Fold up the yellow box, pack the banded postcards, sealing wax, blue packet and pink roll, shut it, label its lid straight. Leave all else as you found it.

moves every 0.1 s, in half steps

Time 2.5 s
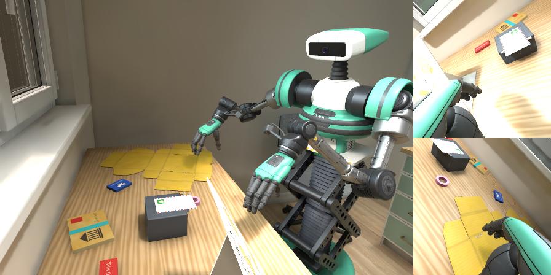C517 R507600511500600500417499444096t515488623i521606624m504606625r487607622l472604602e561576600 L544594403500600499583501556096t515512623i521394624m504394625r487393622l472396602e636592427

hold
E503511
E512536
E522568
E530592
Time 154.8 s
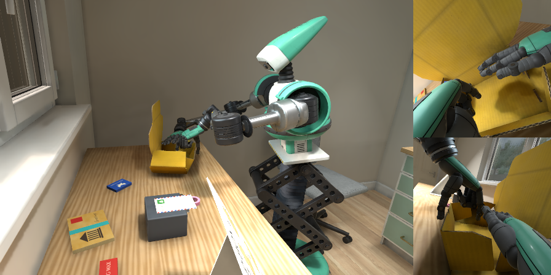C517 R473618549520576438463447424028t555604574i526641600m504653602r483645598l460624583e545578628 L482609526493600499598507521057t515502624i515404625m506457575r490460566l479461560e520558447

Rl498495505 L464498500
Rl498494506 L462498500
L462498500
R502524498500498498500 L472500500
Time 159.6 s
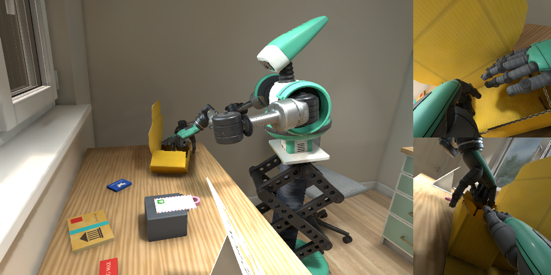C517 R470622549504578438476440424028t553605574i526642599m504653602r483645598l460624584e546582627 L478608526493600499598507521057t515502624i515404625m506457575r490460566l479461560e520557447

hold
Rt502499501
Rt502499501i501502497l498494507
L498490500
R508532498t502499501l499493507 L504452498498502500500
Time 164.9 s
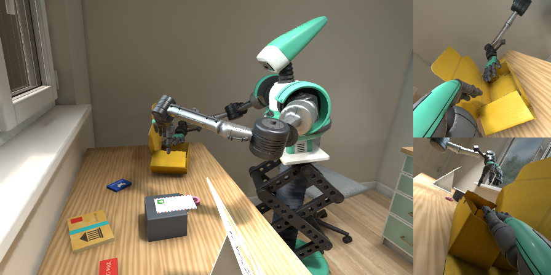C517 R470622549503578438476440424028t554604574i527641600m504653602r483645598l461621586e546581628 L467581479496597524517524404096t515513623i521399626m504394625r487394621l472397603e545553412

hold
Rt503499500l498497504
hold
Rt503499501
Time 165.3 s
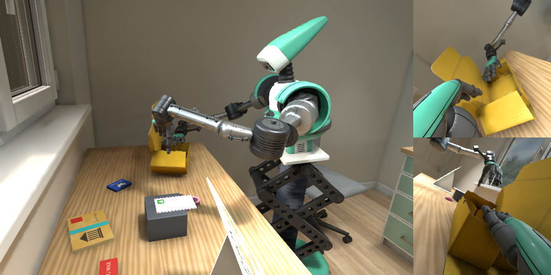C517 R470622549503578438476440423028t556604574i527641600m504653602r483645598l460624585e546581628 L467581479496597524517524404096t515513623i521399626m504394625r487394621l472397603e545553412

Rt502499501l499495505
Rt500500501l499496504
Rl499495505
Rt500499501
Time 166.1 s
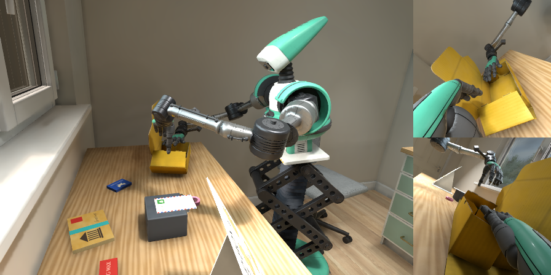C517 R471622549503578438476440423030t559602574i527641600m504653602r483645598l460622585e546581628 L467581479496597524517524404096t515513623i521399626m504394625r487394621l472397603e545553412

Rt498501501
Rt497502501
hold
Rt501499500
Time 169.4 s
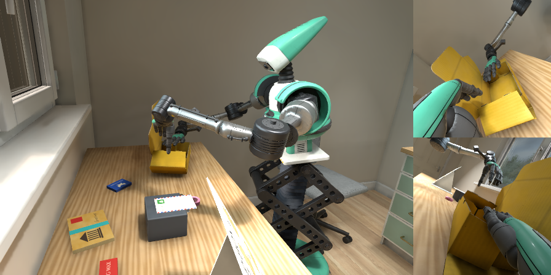C517 R470622549503578438476440423028t552604574i527642599m504653602r483645598l461623585e546581628 L467581479496597524517524404096t515513623i521399626m504394625r487394621l472397603e545553412

Rt503498501
Rl499496504 Lt500492502i501500500m500503500r500504500l500502501
Rt503499501l498497504 L494508502506500504500t500487502i500506500m500509500r500509500l500507503
Rl498496504 L490514504512498508500t500485501i500508500m500512500r500513500l500510505
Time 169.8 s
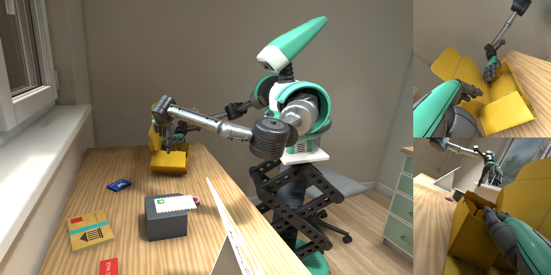C517 R470622549504578438476440423029t553604574i527642599m504653602r483645598l461623585e546581628 L467582479495597525516526405091t515505625i521401626m504397625r487398621l472401605e545554412

Rt503499501l498495505 L488518504516498512500t500489500i500508499m500512500r500513500l500511504
Rt501500501 L488518506516498512500t500491499i500508499m500512500r500513500l500505502
Rt501500501 L488518506516498510500t500496500i500509500m500511500r500506500l500505501e514510494
Rt500500501 L490518506516498510500t500495500i500504500m500505500r500505500l500504500
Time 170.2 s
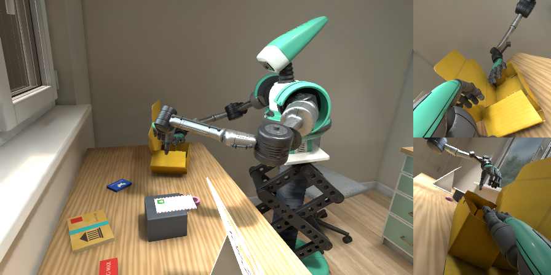C517 R470622549504578438476440423028t554604574i527642599m504653602r483645598l460622586e546581628 L465585481487593536515537408064t515492624i521413625m504413625r488414621l472412609e548557411

L488516506516498512500t500499500i501500500m500499500l500503500
Rl498497504 L490520506516500512500t500492500i500502500m500501500
Rt501499501i500502497 L488518506516500512500t500499500i500502500m500503500
L488520506516498510500t500496500i500503500m500502500
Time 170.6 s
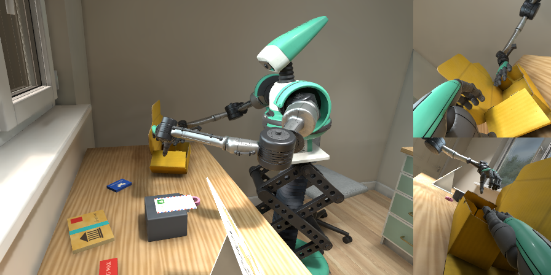C517 R470622549503578438476440424028t554604575i527642599m504653602r483645598l460625583e546581627 L463588482479586546512549413057t515487624i521416626m504416625r488416621l472415609e550560410

Rl499494506 L488518506516498510500t500502500m500501500
Rt501500500l499493507 L488518506516498510500
Ri500502497l499492508 L488518506516498512500m500501500
Rt502500500l500491508 L488520508516500512500
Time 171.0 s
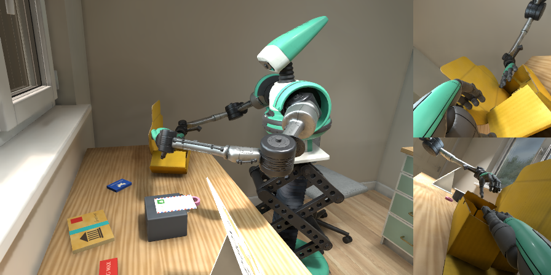C517 R470622549502578438477440424028t555604575i527641600m504653602r483645598l460623585e546581628 L461590483472579555509559420057t515489624i521417626m504417625r488416621l472415609e552565411

Rl499495504 L488520508518500510500e504540514
Rt502499500l499496503 L488518508516498510500e506544516
Rt502499500l499497502 L492514504510498506500e506530510
Rt500500499l499497502
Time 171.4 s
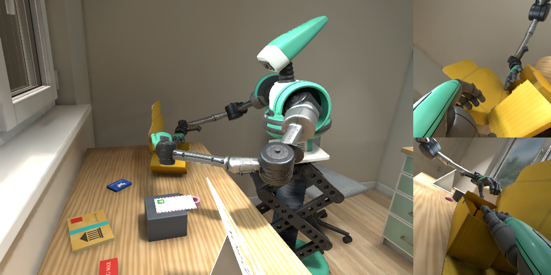C517 R470622549502578438477440423029t557603575i526641600m504653602r483645598l460622586e546581628 L460593485466571562505567426057t515489624i521417626m504417625r488416621l472415609e553572413

Rl499496502
Rt499501500l499496501
Rt501500501l499495503
Rt499500501l498499500
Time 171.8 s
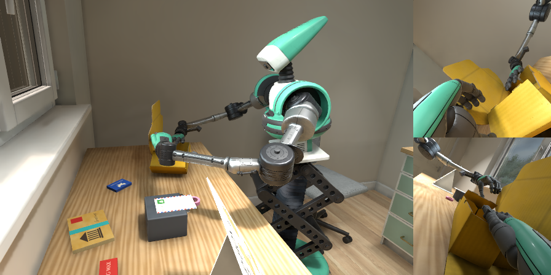C517 R470623549504578438476441423027t555605573i526641600m504653602r483645598l460621586e546581627 L459593485466570562505568426057t515489624i521417626m504417625r488416621l472415609e553572413

Rt499499502l498499501
Rt500499502l498502498
Rt499499502l499499502 L496502502e496480494
Rl499498504 Le494466488
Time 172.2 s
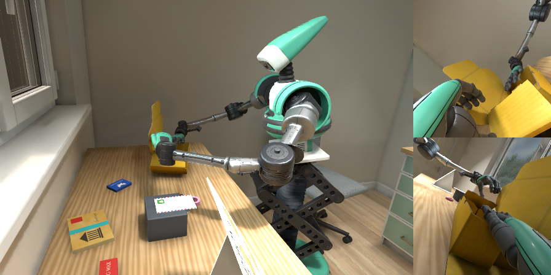C517 R471623549505578438475441423028t556604574i526641600m504653602r483645598l460624582e546581627 L460593485466570563505568426057t515489624i521417626m504417625r488416621l472415609e552571413

Le492462488
Rl499496505 Le494468490
Rt500499501 Le492468492
Le492472494
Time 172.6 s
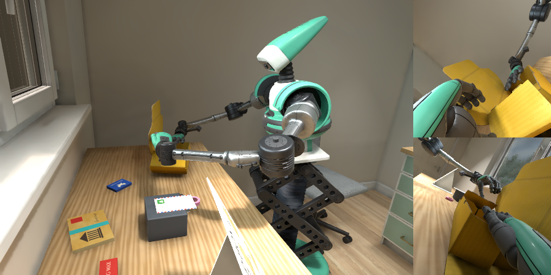C517 R470623549504578438476440423028t554604574i526641600m504653602r483645598l460623584e546581627 L460593485466570562505568426057t515489624i521417626m504417625r488416621l472415609e551564411

Rt502499501 L496502500
Rl499496505
hold
hold
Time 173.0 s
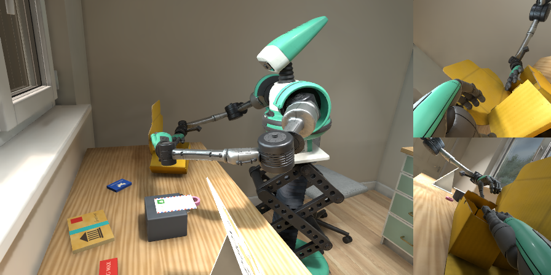C517 R470622549504578438476440423028t556604575i526641600m504653602r483645598l460623584e546581627 L460593485466570563505568426057t515489624i521417626m504417625r488416621l472415609e550562410

L496526510
L496550520e496538516
L496566520e498554522
Rl499495506 L498560518e502554522
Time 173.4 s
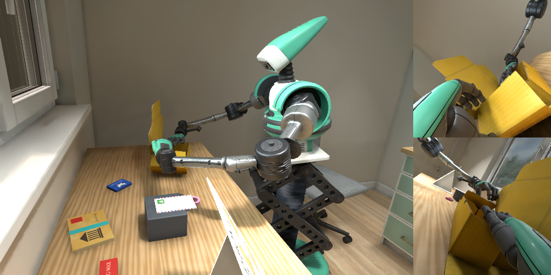C517 R470622549504578438476440423028t556604575i526641600m504653602r483645598l460623584e546581627 L459602488466570563505568426057t515489624i521417626m504417625r488416621l472415609e550568413

L498540528500498502500e504542518
L498518542500496504500e506530514
L498502548496492506500e506520508
L498498548490492508500e504514504
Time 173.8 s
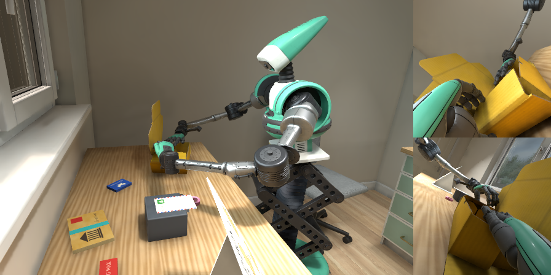C517 R470622549503578438476440423028t556604575i526641600m504653602r483645598l460623585e546581627 L459605496462570560505566425058t515490624i521417626m504417625r488416621l472415609e551575416

L498500540484492508500
L498502532480490510500
L498502526476490510500
Rl499494506 L500506526474490512500t500498500
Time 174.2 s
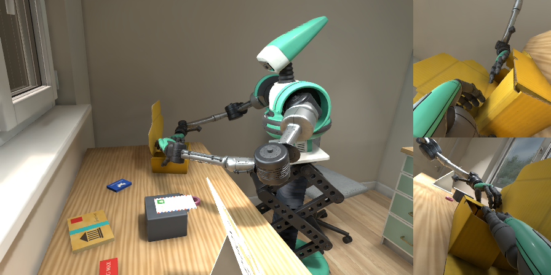C517 R470622549503578438476440423028t556604575i526641600m504653602r483645598l460623585e546581628 L459606501454575548506557418059t515491624i521417626m504417625r488416621l472415609e550573415

L498508524476490512500
L500510522476490512500t501496500
Rl499495505 L500510522476492514500t502494500
Rt501500500l499496504 L500512522476492514500t502494500i500502500m500501500r500505500l500504500
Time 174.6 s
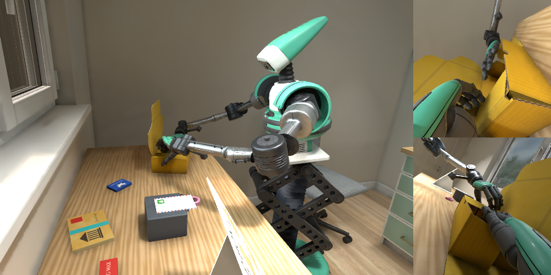C517 R470622549503578438476440423028t556604575i526641600m504653602r483645598l460621587e546581628 L459607504443577529508541409062t513495624i521417626m504417625r488416621l472415609e547565413

Rl499497504 L498510516t502489500i500504500m500502500r500506500l500506500
Lt503483500i500505500m500503500
Rt499500500 Lt503484500
Lt504486500i500502500
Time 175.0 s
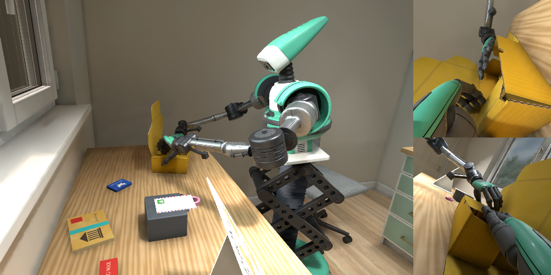C517 R470622548503578438476440423028t556604574i526641600m504653602r483645598l460624584e546581628 L459608505440576525509537407057t513493624i521421626m504420625r488422621l472421609e545560413

Rl499495505 Lt503490500i500499500m500499500
L498504508500500500500t502493500
Rt500500501l499495506 Lt502495500
Rt499500501 Lt503496500i500497500m500498500r500495500l500495500
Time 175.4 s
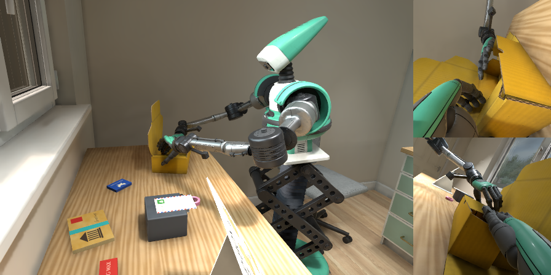C517 R470622549503578438476440423028t555604574i526641600m504653602r483645598l460624584e546581628 L459607505440576525508537407059t513493624i521420626m504419625r488422621l472420609e545560413

Rt500500501 L496506506498500498500t503497501i500504500m500503500r500503500l500503500
L496510506490500502500t502497501i500505500m500505500r500505500e484472506
Rl500492508 L498516504482498506500t502497501i500505500r500505500l500504500e482466506
L500516504476498508500t502499500i500501500m500505500r500505500l500504500e490490506
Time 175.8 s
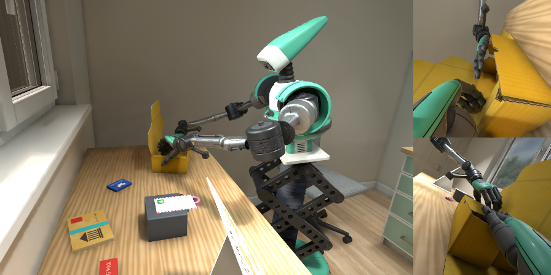C517 R470622549503578438477440423028t555604574i526641600m504653602r483645598l460622586e546581628 L460609506437576518508529405056t513494625i521423626m504423625r488425621l472423609e543556414

Rt501499500 L500520502476496508500t502500500m500505500r500505500l500504500e498518506
Rt501499500l499496504 L498518498476496510500i500499500m500505500l500504500
Rl499496504 L496516494480496510500m500505500r500504500l500504500
Rt500500501 L496512494482496508500m500505500r500504500l500505500
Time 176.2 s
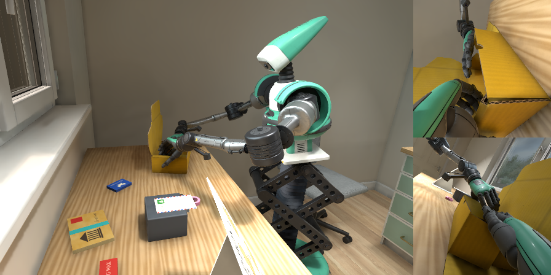C517 R470622549503578438476440423028t555604574i526641600m504653602r483645598l460621587e546581627 L460612505432573505509515402054t515495624i521422626m504430625r488431621l472429609e543559415

L498510494484498508500m500505500r500504500l500505500
Rt501500501 L498510494484498508500t500498500i500501500m500501500r500501500l500502500
Rt501499500 L498512494486498506500t500491500i500505499m500501499r500499500l500499500
Rt502499500l499496504 L498510494486498506500
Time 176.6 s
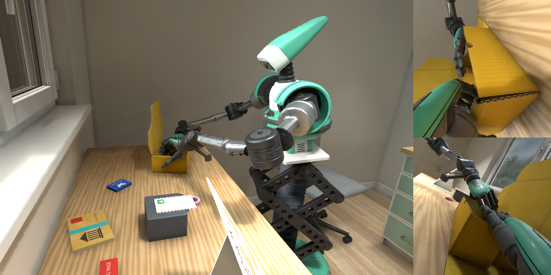C517 R471622549503578438476440423029t558603574i526641600m504653602r483645598l460621587e546581627 L460612504429570497510506401050t515492625i521423625m504431626r488433621l472431609e543562415

Rt499500501 L498512494486500506500t501492500i500506500m500505499r500501500l500501500
Rt499500501 L498512494488500506500t501494500i500508500m500505500r500504500l500504500
Rt499500501l500497504 L498512494488500506500i500508499m500505499
Rt499500501 L496512494488498506500m500504499
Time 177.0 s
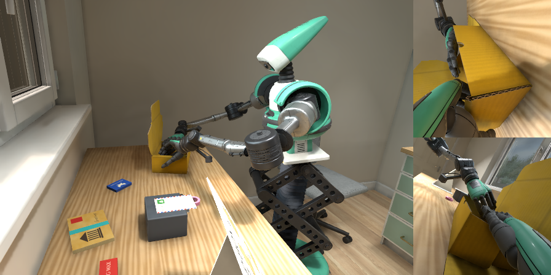C517 R470622549503578438476440423028t556604574i526641600m504653602r483645598l460622585e546581627 L460614502426566491510497401035t515483624i521430625m504435625r488436621l472434610e543562416

L498510494486498504500t500495499i500507499m500507499r500504500l501504500
Rt500500501l499497504 L498510494488500502500t500494499r500504500
Rt501499500 L498510494488500502500t500493499i500506499m500507499r500505500l500504500
L496508496492500502500t501492499i500506499m500507498r500504500l500504500
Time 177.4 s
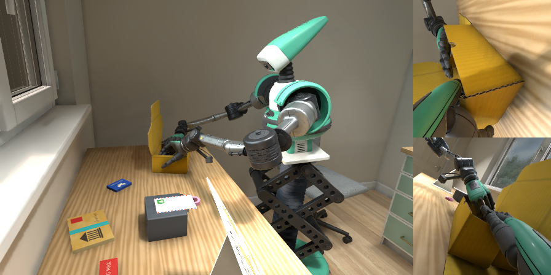C517 R470622549503578438476440423030t558603574i526641600m504653602r483645598l460625583e546581627 L460615501425564485510489401024t515476623i521436624m504440625r488441621l472439610e543563416

Rt498501500 L498504498t501493499i500506499m500508498r500504500l500504500
Rl499494507 L498506498t501493499i499506499m501509498r500503500l500503500
Rt497501501 L498508498t500494499i499507499m501509497r500503500l500503500
Rt499500500l499494507 Lt500494499i500507498m501510496r500503500l500503500
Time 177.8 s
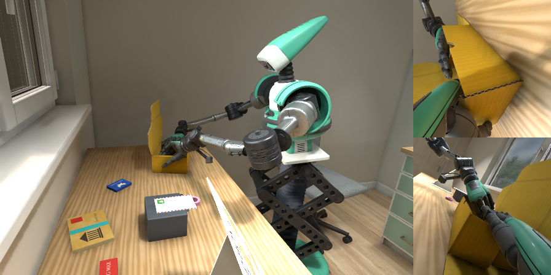C517 R470622549503578438476440423028t556604574i526641600m504653602r483645598l460624584e546581627 L460615501424564485509488401012t515469622i520441624m504443625r488445622l472443610e542563416

Rl499494507 L496508498t500493499i500507499m500511496r500503500l500503500
Rt499500500 Lt501492498i500508498m500512495r500504500l500503500
L498508498498498502500t501491498m500512495r500503499
Rt499500500l500493508 Lt501490498i500507498r501504498
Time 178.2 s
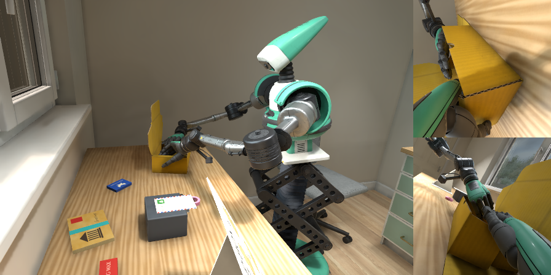C517 R470622549503578438477440423028t554604574i526641600m504653602r483645598l460625583e546581627 L460615501424564486509488401009t515468622i521443624m503445625r487447622l472446610e542562416

Rl500492508 Lt502489497i499507497r501504498
Rt499500500 L496508498t502488496i499508497m502512494
R506512498l499495505 L496510498
R506486496t500500501l499496504 L496512498t502486496i500508497m502513494
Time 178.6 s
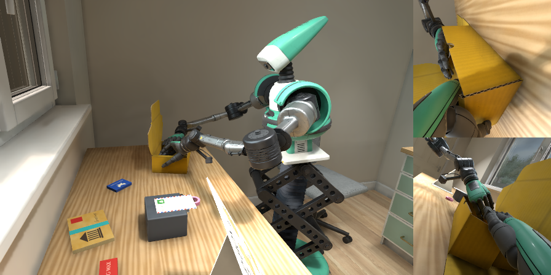C517 R471622549503578438476441423027t552605574i526641600m504653602r483645598l460621587e546581628 L460615501424564486509488401008t515468622i520444624m504446625r488447621l472447610e542562416

R498460486504504490500 L498516498
R490438472510508496500t503499500 L498518498t502484495i500508497m500513493
R480430454518514500500l500504496 L498518498t502479493i500510497m500513494l500504500
R474432438524518502500 L500516498t503477493
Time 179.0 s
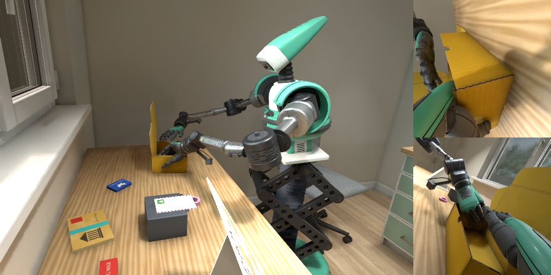C517 R469612544502583444470447421028t554604574i526641600m504653602r483645598l459619590e545575630 L460616501424563484510487401004t514468623i521448623m503450624r488450620l472447610e543563417

R468436430526520502500t501500500l501504496e454436492 Lt504476492i499509498m503512495
R466438428526522504500 L498516496t504474491i499510497m503513494r500501499
R466438428526522504500 Lt505473489i499510496m504514493
R466436428528522504500l499501499 Lt505472488i499510495
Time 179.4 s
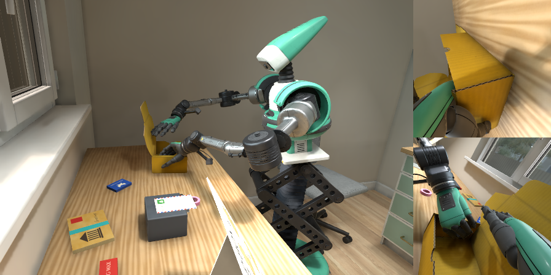C517 R462598529493593463458463417028t556604575i526641600m504653602r483645598l461622586e535562627 L460616501423562484510488401003t514468623i521449624m502451625r488451620l472450610e543564417

R464436428528522502500l499501498 Lt506470488i499511495m504514492
R466440428526520504500 L498516496
R474460450518516502500l498501499
Rl499500500
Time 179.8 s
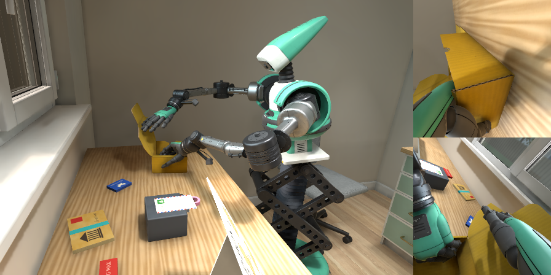C517 R456588518487597478449475418028t556604575i526641600m504653601r483645598l460623584e524548616 L460616501423562484510488401003t514468623i521449624m503451625r488451620l472450610e543564417

R494500500502502500500 Lt505470487m503515491
R498502502r498500499
hold
hold
